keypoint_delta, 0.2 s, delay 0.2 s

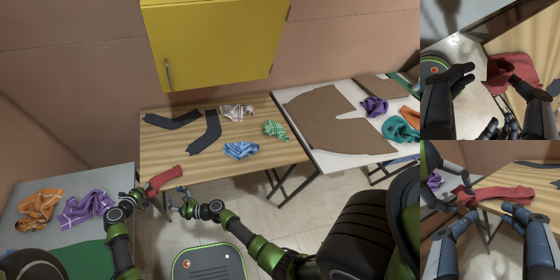R -172 863 292, -70 29 65, 68 0 73, 39, tips 0 -29 146, 12 28 147, -12 28 147. L -304 887 297, 13 91 40, 27 -42 86, 51, tips 0 34 145, 12 -34 147, -12 -34 147. Base. Head -9 54. Camera 1678, 0 81 58, 100 0 0

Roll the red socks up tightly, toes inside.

R500500500497500497503500503t500500500i500500500m500500500 L497511491505481515514486543t500494501i500507500m500507500 B500500500 E500500
